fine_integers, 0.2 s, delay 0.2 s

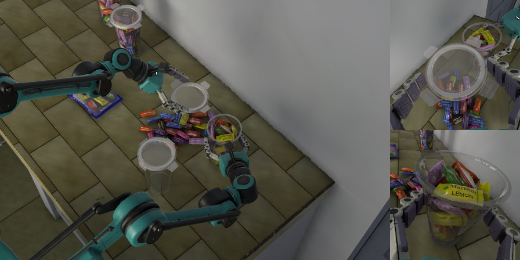R 817 -17 119, 44 83 -36, 88 -47 0, 96. L 782 125 234, 59 -52 -62, -66 -75 1, 113. Camera 110 -668 1549, 38 42 -82, 76 -65 2
81682,-1733,11869,-18811,-11280,-12929,9593,78165,12492,23370,24089,-9023,11696,11306

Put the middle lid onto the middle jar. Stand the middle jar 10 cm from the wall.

81674,-1777,11889,-18835,-11283,-12909,8608,78469,2416,24832,22836,-10637,11181,10344
